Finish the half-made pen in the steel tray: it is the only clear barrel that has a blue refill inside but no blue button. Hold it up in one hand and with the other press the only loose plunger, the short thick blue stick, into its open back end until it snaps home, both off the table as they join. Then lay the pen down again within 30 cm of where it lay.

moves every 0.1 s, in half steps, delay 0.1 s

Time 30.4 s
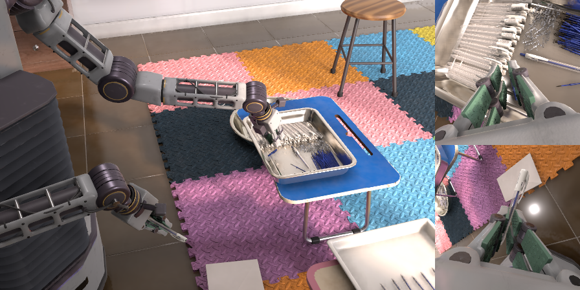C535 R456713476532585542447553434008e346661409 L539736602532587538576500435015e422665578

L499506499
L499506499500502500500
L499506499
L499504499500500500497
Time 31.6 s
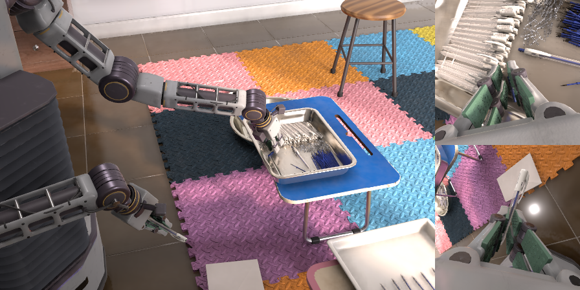C535 R456713476532585542447553434008e346661409 L539741601533586538575500434012e423664577

L497500500
L499500501
L500500500
L500502500
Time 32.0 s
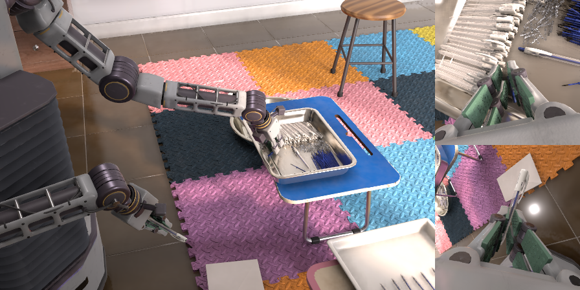C535 R456713476532585542447553434008e346661409 L539742601533586538575500434012e423664577

L497496500
L497496500
hold
hold
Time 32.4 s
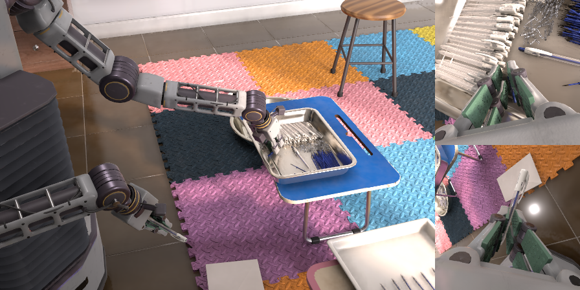C535 R456713476532585542447553434008e347661409 L539742601533586538575501434012e423664577

hold
hold
hold
hold
